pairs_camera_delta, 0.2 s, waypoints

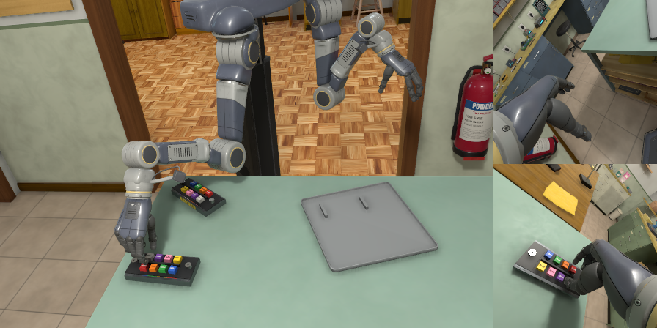R -235 213 1016, 12 82 55, -22 57 -79, 19, tips 15 23 124, 15 71 125, 6 43 74, -10 40 66, -22 39 60. L 494 -230 1381, 12 82 56, -72 -31 62, 96, tips 15 12 123, 21 -106 124, 4 -106 125, -13 -107 122, -28 -104 102. Base. Camera 775, -12 -82 -55

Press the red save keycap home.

R: position x=-3 y=-1 z=+2 thumb thumb_x=+0 thumb_y=+0 thumb_z=+0 index index_x=+0 index_y=+0 index_z=+0 middle middle_x=+0 middle_y=+0 middle_z=-1 ring ring_x=+0 ring_y=+0 ring_z=+0 little little_x=+0 little_y=+0 little_z=+0 | L: position x=+0 y=+0 z=+0 | base forward=+0 left=+0 turn_left=+0.0
